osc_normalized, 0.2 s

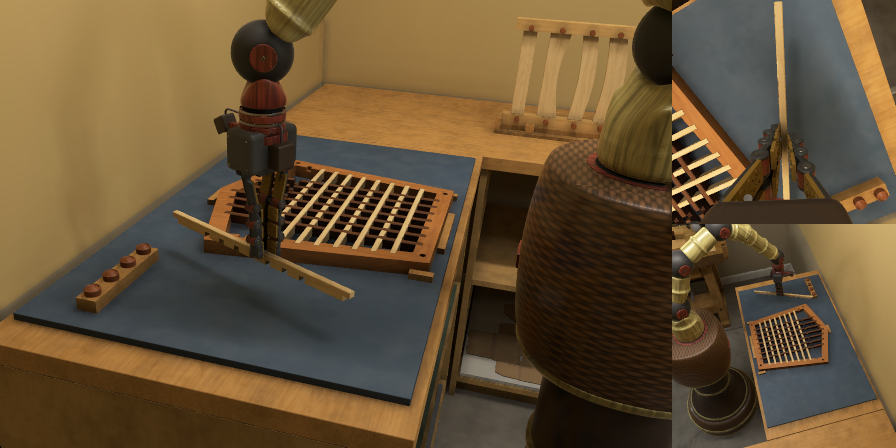R 559 282 97, 0 1 -100, 34 94 1, 9. Base. Camera 181 1062 537, 29 -86 -42, -94 -34 4

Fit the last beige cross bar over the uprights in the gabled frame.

[0.123, -0.335, 0.003, 0.004, 0.005, -0.354, 1.00, 0.000, 0.000, 0.000]
